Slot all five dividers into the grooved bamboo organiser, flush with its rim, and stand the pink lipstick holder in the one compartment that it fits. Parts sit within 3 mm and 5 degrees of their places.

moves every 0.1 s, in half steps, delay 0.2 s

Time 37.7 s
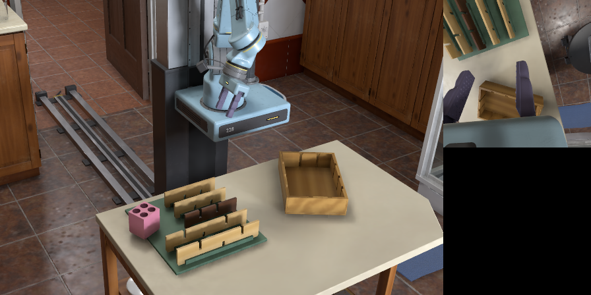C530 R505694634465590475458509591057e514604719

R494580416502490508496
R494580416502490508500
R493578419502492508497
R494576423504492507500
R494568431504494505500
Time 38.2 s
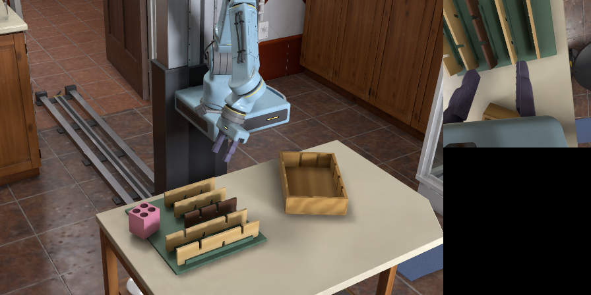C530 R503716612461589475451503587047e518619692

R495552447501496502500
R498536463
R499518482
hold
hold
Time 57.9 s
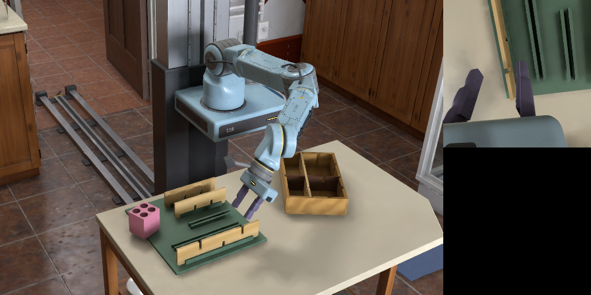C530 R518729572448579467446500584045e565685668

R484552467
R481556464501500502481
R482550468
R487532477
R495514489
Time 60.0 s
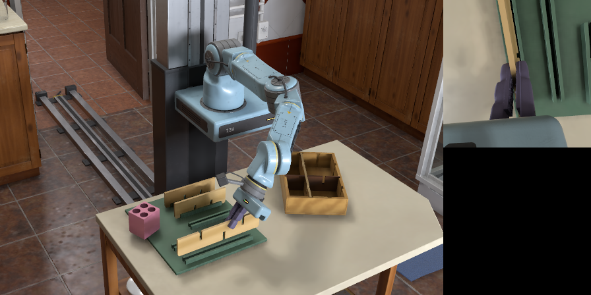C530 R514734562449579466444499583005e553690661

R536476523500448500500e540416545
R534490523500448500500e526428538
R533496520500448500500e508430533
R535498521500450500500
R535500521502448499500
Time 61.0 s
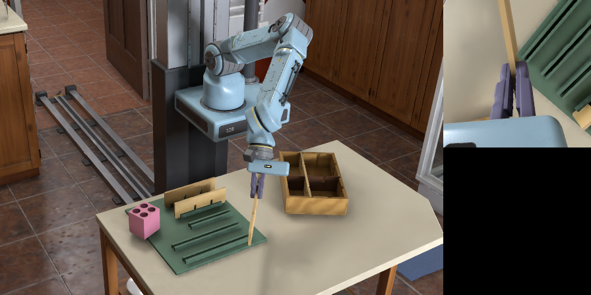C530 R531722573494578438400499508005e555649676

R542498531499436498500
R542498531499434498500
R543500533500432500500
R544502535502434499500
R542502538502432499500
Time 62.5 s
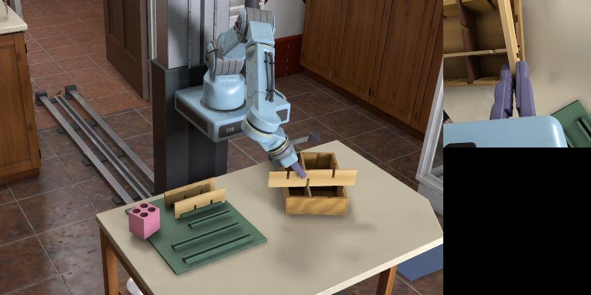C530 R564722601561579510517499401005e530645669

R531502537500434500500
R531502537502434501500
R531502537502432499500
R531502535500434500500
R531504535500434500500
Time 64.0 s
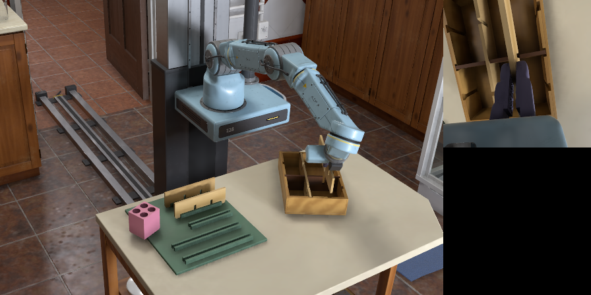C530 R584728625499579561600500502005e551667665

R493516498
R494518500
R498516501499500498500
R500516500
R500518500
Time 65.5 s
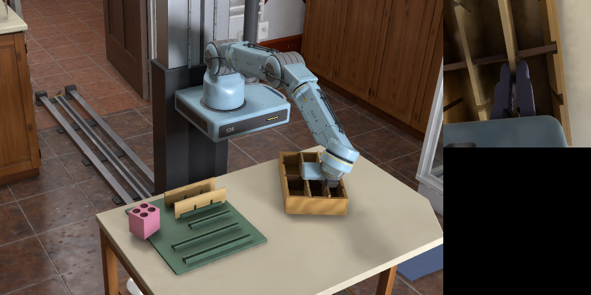C530 R584743625500579561600499501005e552674664

hold
R500500500
hold
hold
hold
R500500500500500500510
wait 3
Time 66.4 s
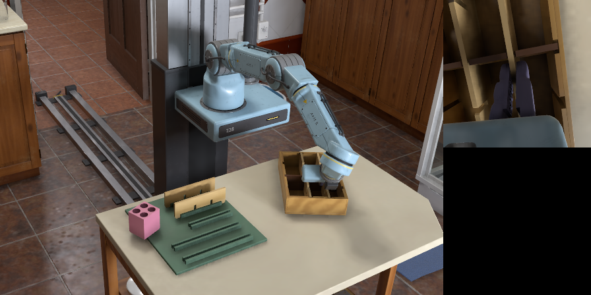C530 R584744625500579561600499501009e553675663

R500492500
R502474499
R502448499498504501500
R496422499498514501500
R483416499498530501503
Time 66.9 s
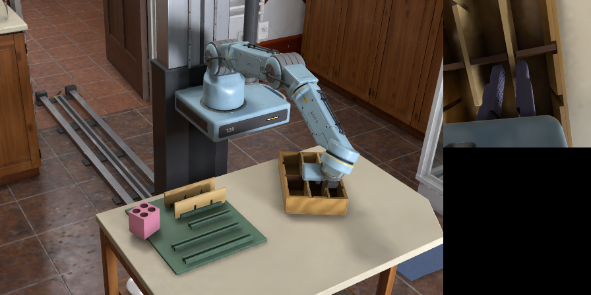C530 R584742625500579561600499501016e552673664

R466436499498556501500
R454464499498574501505
R446484495499582502500
R446496493497584503500
R446500493497584503500
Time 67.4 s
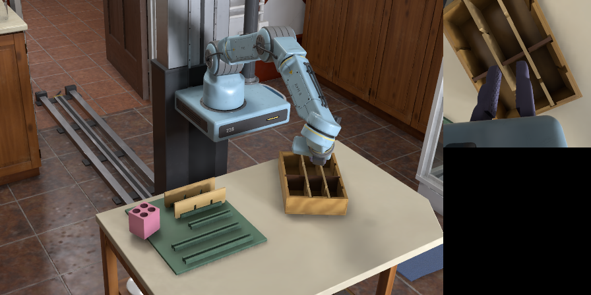C530 R578725625523580555593499463021e543653669

R444500493497584503505
R443500491499582504500
R441500492499580504500
R441500492499580504500
R439502491499582504504
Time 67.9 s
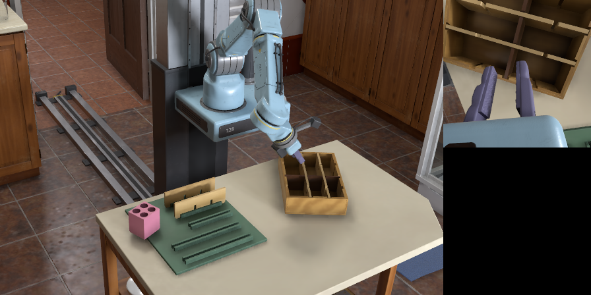C530 R563724622553582521538500408026e533635678

R439502491500582506500
R437500491502582506500
R438500493501580504500
R433502492501582504505
R434500494503582503500
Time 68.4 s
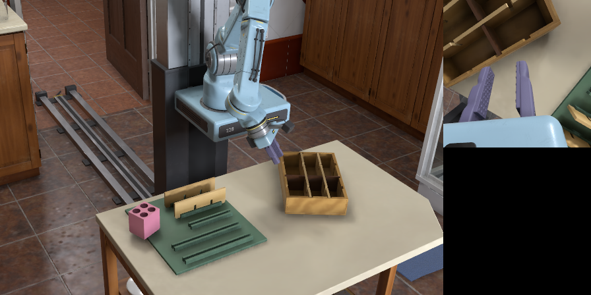C530 R546724620550584480463500407030e530624688

R434500494503582503500
R432502497503582503500
R435502498503580503504
R439500497503574503500
R445500497502568501500e553514503
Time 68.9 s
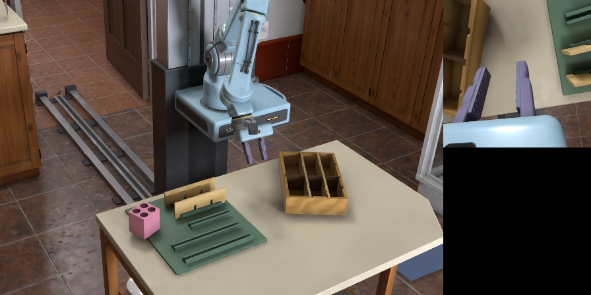C530 R528725619521586454408500460035e531619694

R448502499502566501500e585532498
R450502500502562501500e602548493
R450502500504560501505e609566487
R446502501504562501500e606584478
R442504502502566501500e597600470
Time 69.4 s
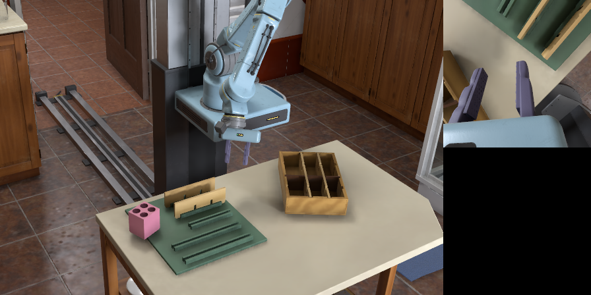C530 R512725619489588453403500524039e548625695

R436508502502566499500e564596461
R426516503502566499500e527586450
R428520504502554499500
R445520504500532500503
R469514501500512500500
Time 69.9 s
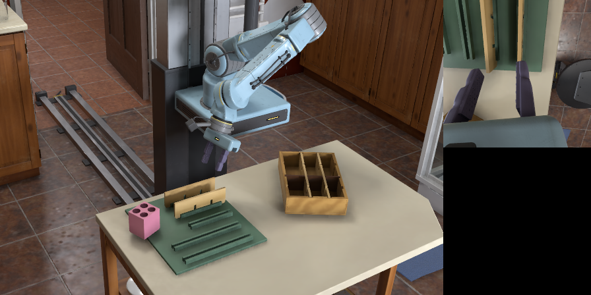C530 R495727619466589470434500575044e567648686

R487508500500504500500
hold
hold
hold
hold
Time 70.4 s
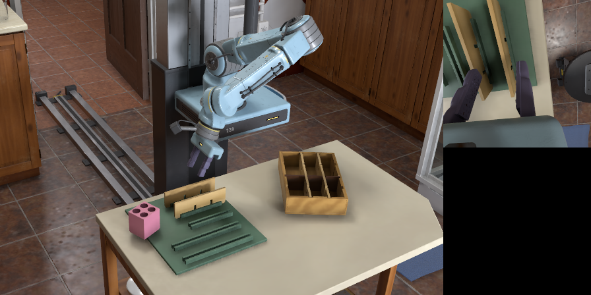C530 R487730620462589475446500584047e565653680

R502516491500500500489
R501534483500500500473
R497550476501500502500
R495554474501500502474
R493550475
R494532481
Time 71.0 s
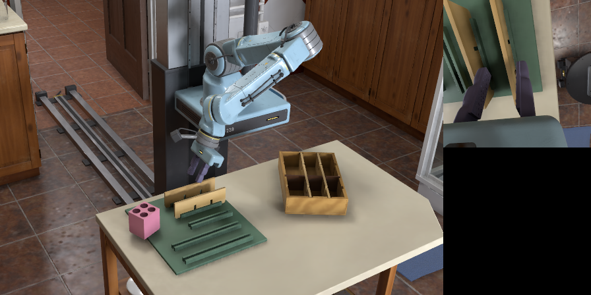C530 R487736616461589476446500584028e564658677

R497516490
hold
hold
R498500501500500500485
hold
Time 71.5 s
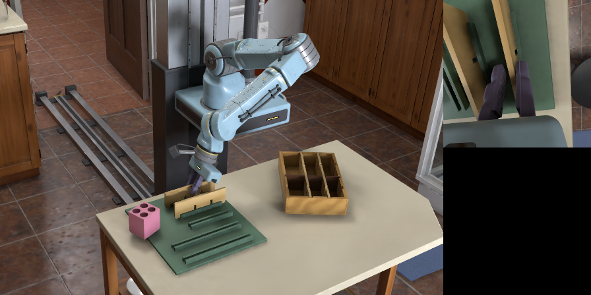C530 R486744612461589476446499584015e562664673

hold
hold
hold
hold
hold
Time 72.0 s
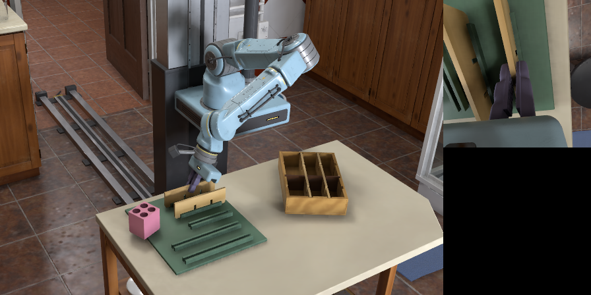C530 R486744612461589476446499584005e562664673

hold
R501476502
R502450501
R506426500
R516412497500502500500
R546422501500510500500
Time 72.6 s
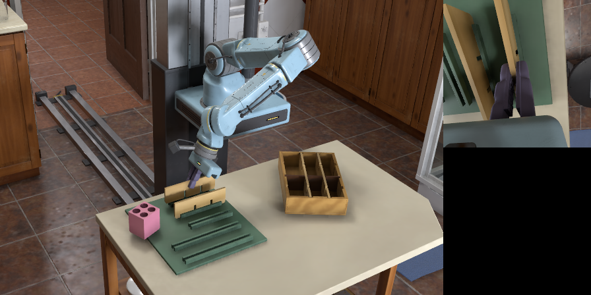C530 R486739612461589476446499584005e562661674

R582448501500516500500
R604476501501520502500
R609494502500522500500
R611502503500522500500
R611504503500522500500
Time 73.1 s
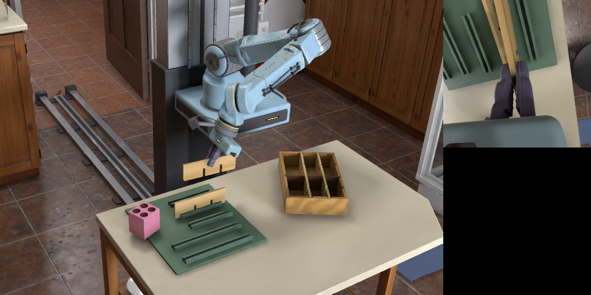C530 R502723613459589480455500589005e573657685

R611504503502522499500
R613502502502522499500
R615502502500522500500
R615502502500522500500
R613502502499522498500
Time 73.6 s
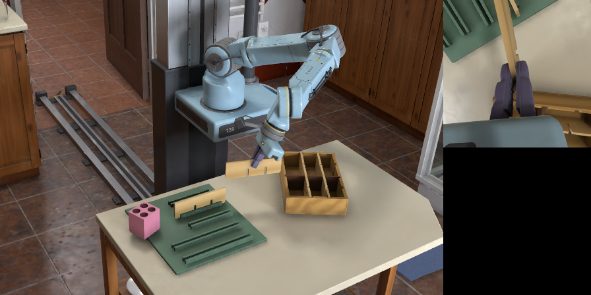C530 R533723614456589489474499597005e586665694

R613504502499522498500
R605512503500520500500
R592520500500516500500
R565526500500512500500
R538526501
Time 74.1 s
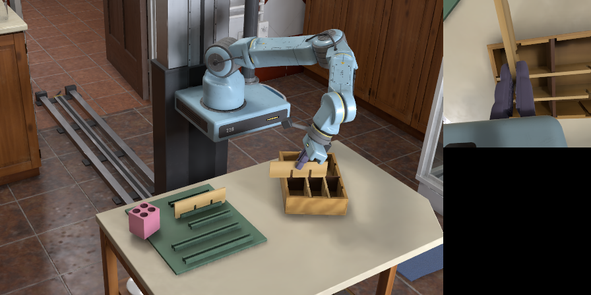C530 R564724615455589497494500600005e591670697

R516516499
hold
hold
hold
R498508501
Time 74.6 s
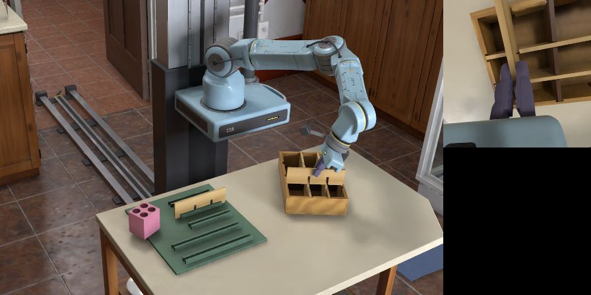C530 R574729615454589500499500600005e591674696

R497516503499498498500
R499518502
R500514500
R499516498
R499522498
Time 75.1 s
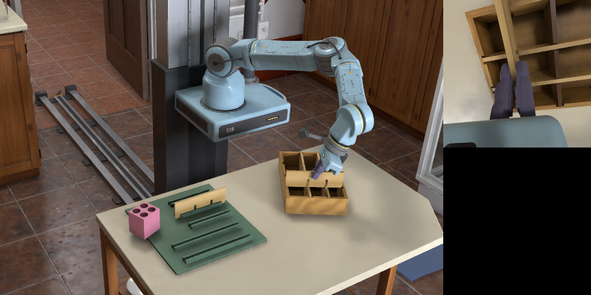C530 R573732615455589499498500600005e592675697

R498526501
R498528501
R498530501
R498530499
R498540499
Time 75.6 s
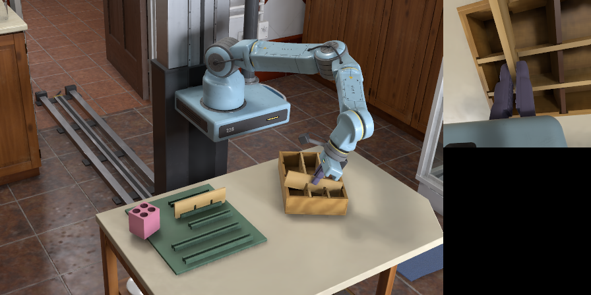C530 R574736615454589499498500600005e593678696

R498548499
R498552499
R496552499
hold
R495530497
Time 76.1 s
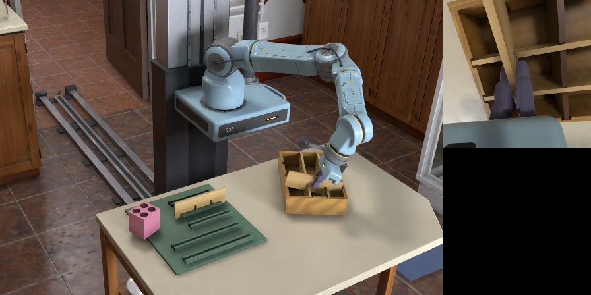C530 R574740616455589498498501600005e593680696

hold
hold
R496514501
R498502501501500498500
R501488502503500489500
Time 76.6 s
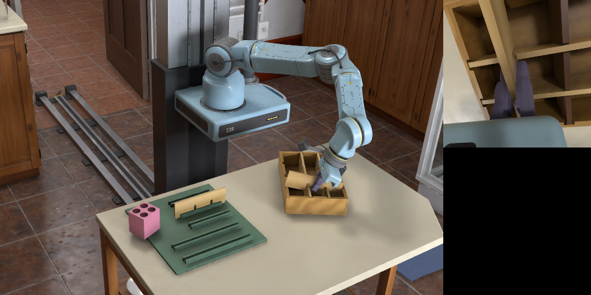C530 R574742615455589498498501600005e593681696

R504478501502500477500
R508472500502500470500
R508474500500500471500
R504486499501500481500
hold
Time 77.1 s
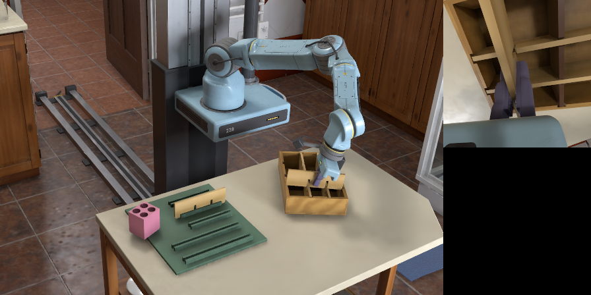C530 R575737615471596500498499600005e591673696

R502500499500500500500
hold
R500500500
R498506499
R498510501
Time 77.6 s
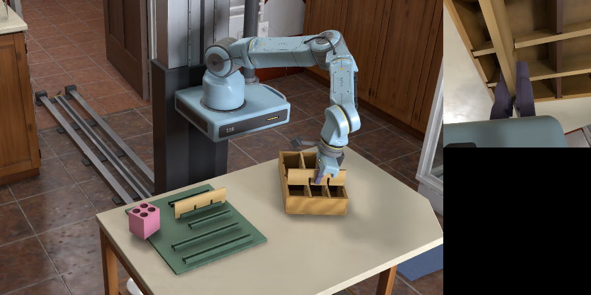C530 R576736615476597500498500600005e589669695

R500512500498502501500
R500510500
R500512500
R500512500
R500512500
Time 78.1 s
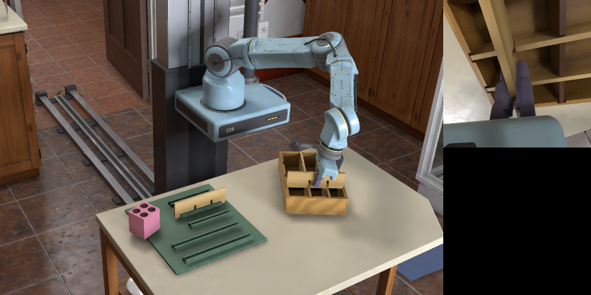C530 R575739615476597499499501600005e590671695

R500512500
R500512500
R500512500
R500510500
R500510500
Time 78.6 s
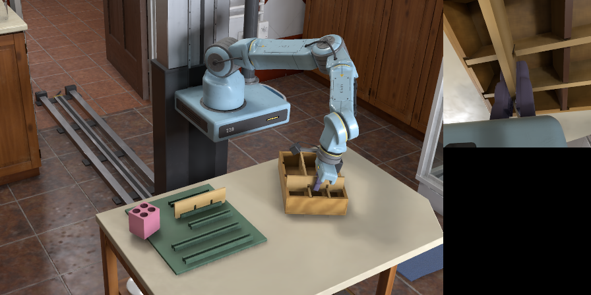C530 R575742615476597499498500600005e590673695

R500512500
R500512500
R500512500e504512501
R500512500e504512501
R500512500e504512499
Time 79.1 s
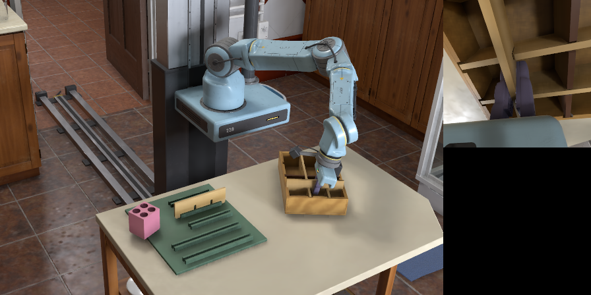C530 R575745615476597499499501600005e590674695

R500510500
R500510500
R500512500
R498512501
R500512500
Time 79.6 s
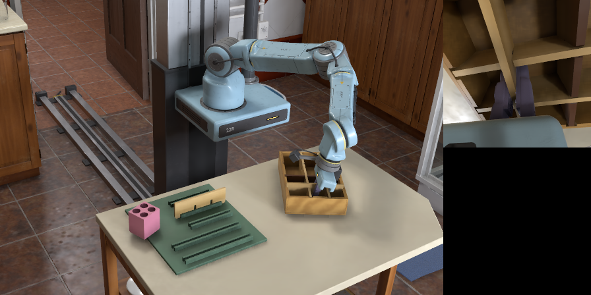C530 R575748615476597499498500600005e591677695

R500510500
R500508500500500500500
hold
R500504500
hold
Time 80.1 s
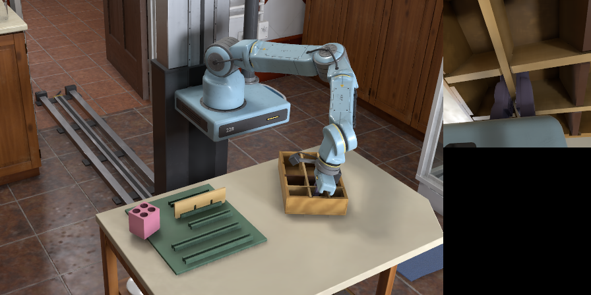C530 R575750615475597499498501600005e592679694

hold
R500500500500500500500
hold
hold
hold
R500500500500500500510
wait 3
R500492500
R499472504
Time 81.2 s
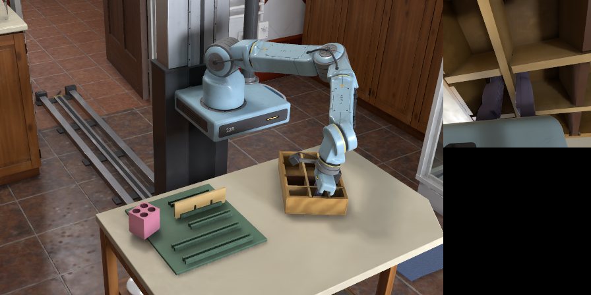C530 R575750615475597499498500600016e592679695

R500446506
R499416504
R485402500501496502504
R454408499502490506500
R422434496501482510509
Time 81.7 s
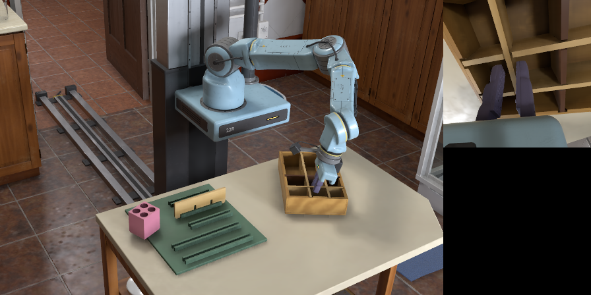C530 R575739616475597499498501600016e591672696

R395468491500476513500
R383492490498474515506
R378500490497474518500
R376500490495474518505
R378502490494472516500e492514481
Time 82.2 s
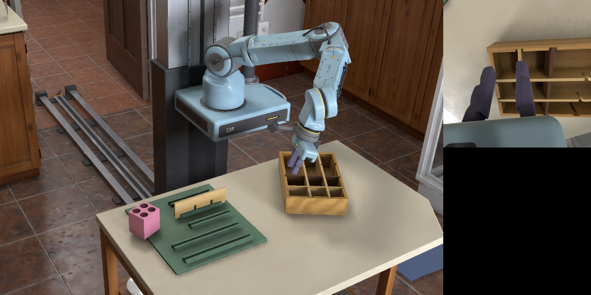C530 R553724614467594493481500598031e587663697

R378502490494472516506
R378500488492472517500
R384504488494474514503
R389512491493478512500
R408520491495484510500
